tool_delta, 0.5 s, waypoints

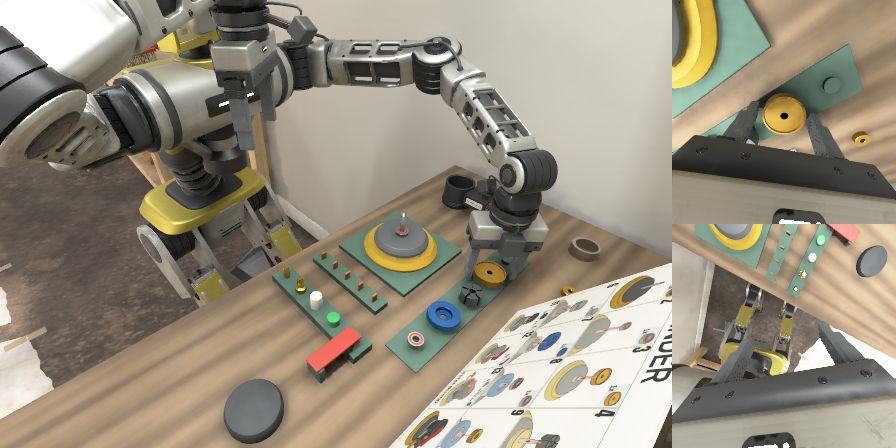R -118 218 505, 0 100 0, -16 0 -99, 92. L 278 482 457, 0 100 0, 100 0 -8, 67. Base. Camera 1289, -1 63 78, 100 1 0

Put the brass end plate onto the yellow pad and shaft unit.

R500500500 L501499495500500501484 B500500500
